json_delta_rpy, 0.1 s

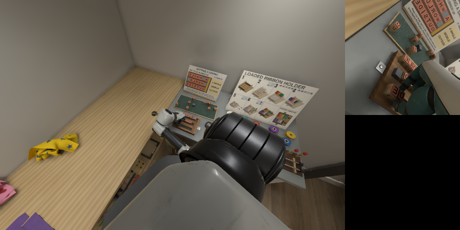R 306 -373 40, -26 -9 -96, 31 -95 0, 6, tips 15 31 124, 15 61 125, 7 45 63, -10 43 56, -22 42 51. Base. Head -44 55. Camera 41 -54 737, 41 -40 -82, -70 -71 0

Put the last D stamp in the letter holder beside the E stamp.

{"arm": {"position": {"x": 0.0, "y": -0.1, "z": 0.4}, "grip": 0.00}}
